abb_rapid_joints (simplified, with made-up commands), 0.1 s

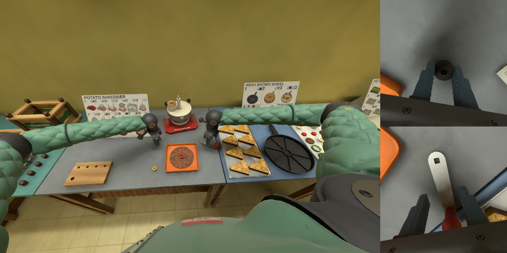R joints 64 59 -91 122 -115 78 21, 585 -262 59, 0 0 -100, 71 -71 0, 45. L joints 71 36 -99 105 -111 75 0, 681 77 22, 0 0 -100, 96 28 0, 26. Torso joints 780. Base. Head -14 47. Camera 141 -21 738, 65 -16 -74, -24 -97 0
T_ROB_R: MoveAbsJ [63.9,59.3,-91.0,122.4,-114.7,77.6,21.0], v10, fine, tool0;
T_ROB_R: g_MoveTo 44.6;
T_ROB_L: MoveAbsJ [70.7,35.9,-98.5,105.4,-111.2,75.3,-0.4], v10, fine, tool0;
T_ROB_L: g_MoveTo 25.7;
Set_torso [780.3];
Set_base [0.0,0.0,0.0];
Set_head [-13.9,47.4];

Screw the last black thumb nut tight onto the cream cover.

T_ROB_R: MoveAbsJ [63.8,59.4,-91.0,122.4,-114.8,77.6,21.0], v10, fine, tool0;
T_ROB_L: MoveAbsJ [72.0,35.5,-97.3,106.3,-109.7,77.3,8.1], v150, fine, tool0;
T_ROB_L: g_MoveTo 0.0;
